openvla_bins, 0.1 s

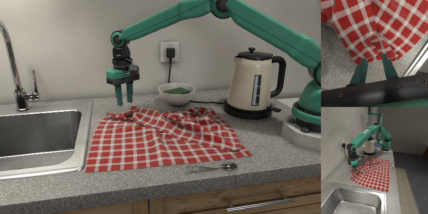R -129 -23 931, 1 92 38, -71 28 -65, 34. Camera 400, -1 -92 -38

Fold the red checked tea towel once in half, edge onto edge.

128 133 130 128 140 133 79
